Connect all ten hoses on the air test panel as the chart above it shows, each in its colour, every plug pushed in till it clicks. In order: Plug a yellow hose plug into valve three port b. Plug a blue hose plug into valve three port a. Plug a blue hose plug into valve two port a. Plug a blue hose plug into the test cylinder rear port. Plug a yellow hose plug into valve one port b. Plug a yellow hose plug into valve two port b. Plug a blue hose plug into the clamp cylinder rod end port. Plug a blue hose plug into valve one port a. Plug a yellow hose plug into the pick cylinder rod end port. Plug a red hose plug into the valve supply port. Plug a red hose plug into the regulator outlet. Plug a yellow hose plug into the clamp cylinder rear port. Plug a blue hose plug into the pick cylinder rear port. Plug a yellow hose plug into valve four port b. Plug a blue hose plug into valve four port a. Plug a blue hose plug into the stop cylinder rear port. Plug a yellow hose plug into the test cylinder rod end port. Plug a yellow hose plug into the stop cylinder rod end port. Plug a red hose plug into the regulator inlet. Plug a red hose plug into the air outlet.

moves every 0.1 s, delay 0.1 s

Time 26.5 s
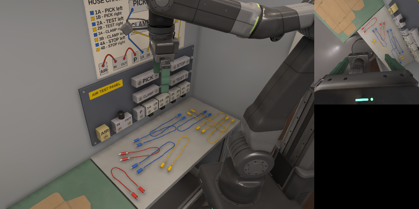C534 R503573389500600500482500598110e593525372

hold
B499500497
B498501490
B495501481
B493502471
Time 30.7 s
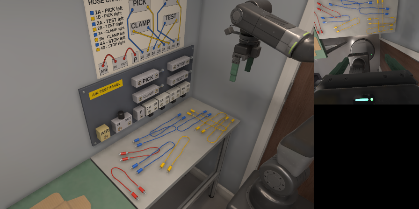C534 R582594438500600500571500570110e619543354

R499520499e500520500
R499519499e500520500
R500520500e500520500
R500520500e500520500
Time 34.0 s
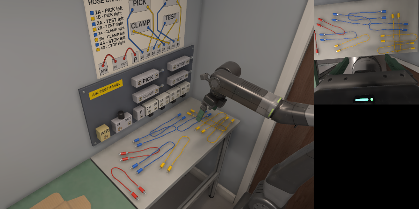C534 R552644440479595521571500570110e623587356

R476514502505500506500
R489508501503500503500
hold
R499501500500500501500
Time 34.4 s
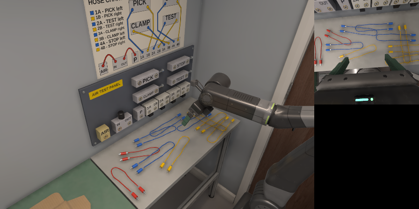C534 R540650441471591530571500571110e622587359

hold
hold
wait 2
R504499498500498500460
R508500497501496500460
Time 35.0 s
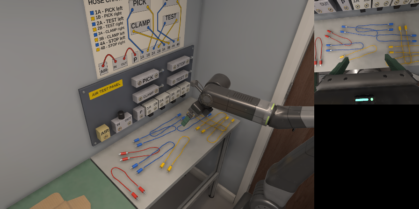C534 R539650441470591530571500571110e622587359

R510506504501493501460
R509512512501488501460
R509517517501484502460
R509518518501481502464
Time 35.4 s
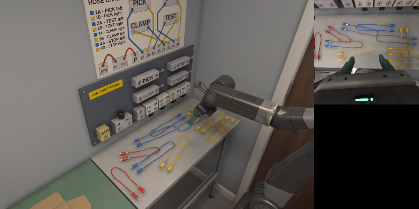C534 R543653443466590527562500578066e622587357

R509518519502479503500
R508518519502477503500
R508517519502476503500
R508517519501475503500
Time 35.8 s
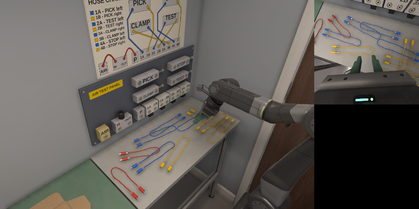C534 R547660450456588518539501592030e614586361

R508518520501473503500
R508520521501471504500
R509522522500469504500
R510522523499468504500
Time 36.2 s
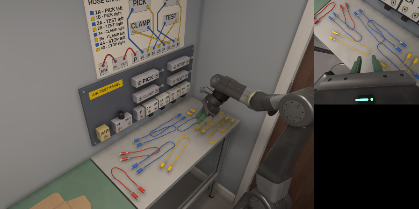C534 R550668459448585500500500600030e605586377

R510524525499467504500
R510525526498468504500
R510525524498472504500
R509523521498478503500
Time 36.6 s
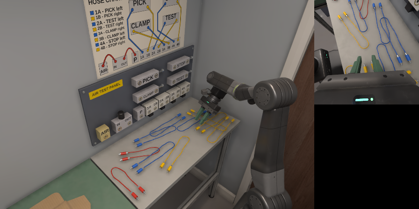C534 R555680471450581469447500585030e597593405

R506517514499485501500
R504512508500491501500
R502505502
hold
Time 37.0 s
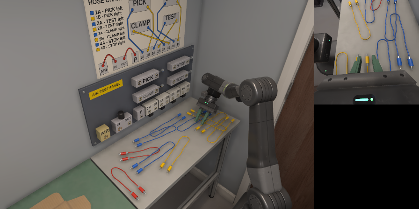C534 R558688479457579456428500569030e594601420

R500499499
hold
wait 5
R500498498
hold
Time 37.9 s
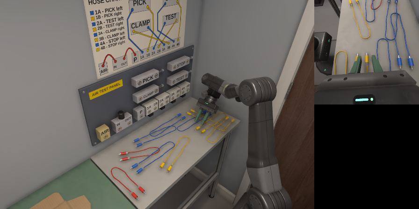C534 R558688479457579456428500569030e594601421

R500499498
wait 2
R500503498500502500500
R499509497500503499500
R499516498500503499500
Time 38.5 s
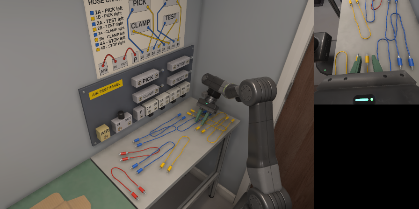C534 R558688479457579456428500569030e594601421

R499520498500503500500
R500518499
R500512499
hold
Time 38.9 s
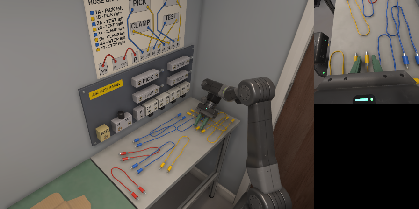C534 R558696478455579457431500573030e593602423

hold
R500502499500500500470
hold
hold
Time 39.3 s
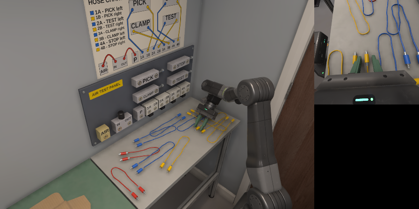C534 R558697478455578457431500573029e593603423

hold
hold
hold
hold
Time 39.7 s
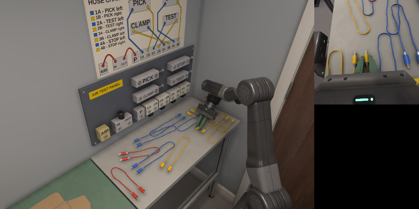C534 R558697478455578457431500573012e593603423

hold
hold
hold
hold
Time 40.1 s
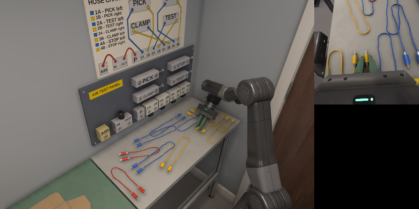C534 R558697478455578457431500573012e593603423

hold
hold
hold
hold
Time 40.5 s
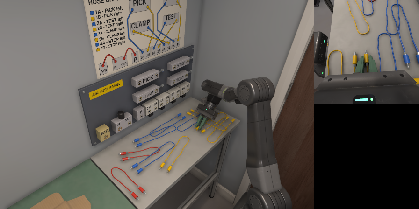C534 R558697478455578457431500573012e593603423

R500496498
R500488498500501499500
R499476499501508499500
R499469502501516500500
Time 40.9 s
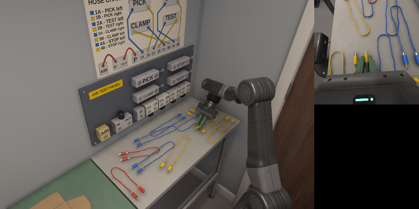C534 R558694478455579458433501574012e594602422

R498466509500524501500
R495468517500529501500
R493472522500532500500
R493476524500534500500
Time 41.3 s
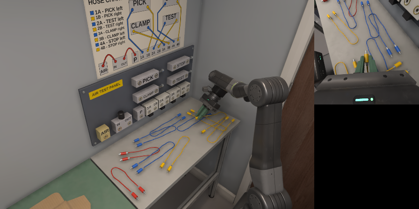C534 R556680484442579479466500594012e598596412

R493480525500534501500
R492483526501533500500
R489486528501533500500
R487488528501534500500
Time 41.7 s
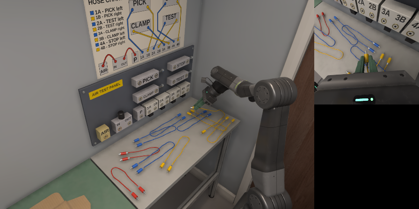C534 R553673494439579506510501599012e600592404

R484492528500533500500
R481495528500530500500
R479499526501525500500
R479502522501520500500
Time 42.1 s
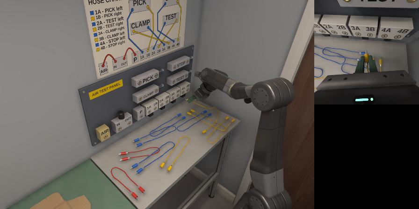C534 R545669508450579536560501580012e596592401

R484504516501512500500
R489503511
R494501505500501500500
hold
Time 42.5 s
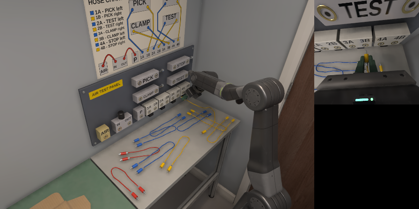C534 R539670515456579544571501570012e591594405

hold
hold
hold
hold
hold
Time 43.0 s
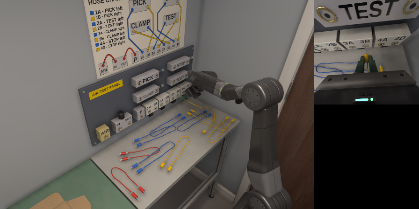C534 R539671515456579544571501570013e590594405

R500499500
R498499502
R497499503501500499500
R496499503
R496498502
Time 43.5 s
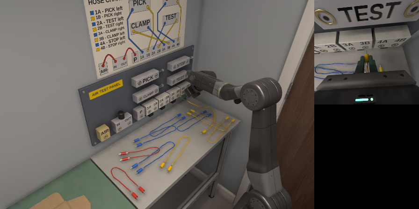C534 R538671517457579544571499570013e590595406

R496498502
R496499503
R497499503
R497499503
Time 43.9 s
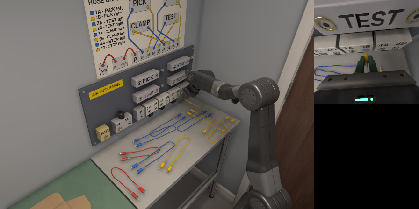C534 R536670518457579544571499570013e588596407

R496499503
R496499504
R496499505
R495499505
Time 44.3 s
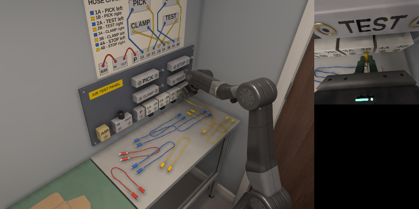C534 R535670519457579544571500570013e587597409

R494499506501500501500
R494499507
R494499506
R500500500500500500500
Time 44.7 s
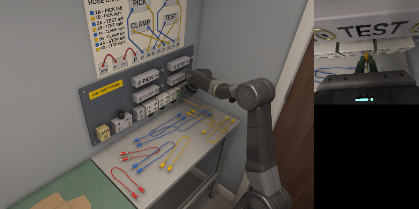C534 R534670520457580543571500571013e586597411

R500500500502500501500
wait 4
R500499499500500500500
hold
hold
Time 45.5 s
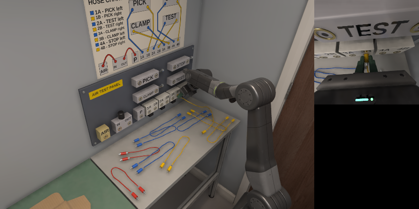C534 R534670520457579543571500571013e587597410

hold
R500499499500500500516
hold
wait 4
R501499499501500500507
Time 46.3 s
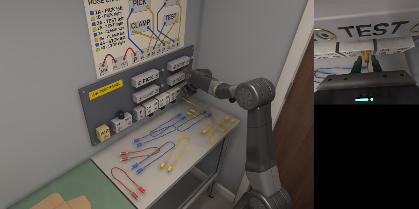C534 R534670520457579543571500571029e587597410

R503497497
R507493494
R513487487501499501500
R517482479501498501500
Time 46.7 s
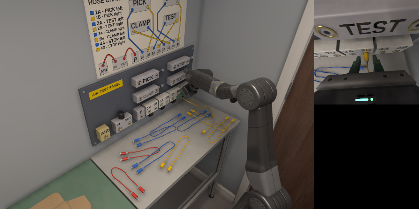C534 R535669519457579543571499571036e588596409

R511483470500496501500
R499488464500493501500
R483496459501491501500
R471502455501489501500
